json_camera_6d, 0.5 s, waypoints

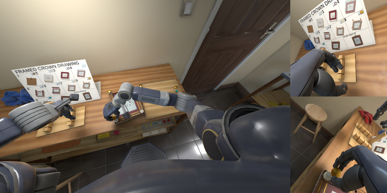R -192 130 604, 0 54 84, -95 27 -17, 18, tips 15 31 125, 24 64 125, 6 64 125, -10 41 58, -22 41 53. L -378 90 496, 0 54 84, 68 62 -39, 35, tips 15 -22 124, 24 -71 125, 7 -72 125, -10 -40 66, -21 -39 60. Base. Head -13 57. Camera 1467, 0 -54 -84
{"right": {"position": [-0.192, 0.130, 0.604], "rotation": [0.322, 0.798, -0.510, -0.947, 0.272, -0.173], "gripper": 0.018, "thumb": [0.015, 0.031, 0.125], "index": [0.024, 0.064, 0.125], "middle": [0.006, 0.064, 0.125], "ring": [-0.010, 0.041, 0.058], "little": [-0.022, 0.041, 0.053]}, "left": {"position": [-0.378, 0.090, 0.496], "rotation": [0.731, -0.574, 0.369, 0.682, 0.615, -0.395], "gripper": 0.035, "thumb": [0.015, -0.022, 0.124], "index": [0.024, -0.071, 0.125], "middle": [0.007, -0.072, 0.125], "ring": [-0.010, -0.040, 0.066], "little": [-0.021, -0.039, 0.060]}, "base": [0.000, 0.000, 0.000], "head": [-0.227, 1.000]}

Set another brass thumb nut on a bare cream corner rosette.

{"right": {"position": [-0.192, 0.141, 0.622], "rotation": [0.322, 0.798, -0.510, -0.947, 0.272, -0.173], "gripper": 0.003, "thumb": [0.016, 0.037, 0.123], "index": [0.023, 0.061, 0.125], "middle": [0.006, 0.061, 0.125], "ring": [-0.010, 0.041, 0.059], "little": [-0.022, 0.041, 0.053]}, "left": {"position": [-0.378, 0.090, 0.496], "rotation": [0.731, -0.573, 0.370, 0.682, 0.616, -0.394], "gripper": 0.035, "thumb": [0.015, -0.022, 0.124], "index": [0.024, -0.071, 0.125], "middle": [0.007, -0.072, 0.125], "ring": [-0.010, -0.040, 0.066], "little": [-0.021, -0.040, 0.059]}, "base": [0.000, 0.000, 0.000], "head": [-0.225, 0.999]}
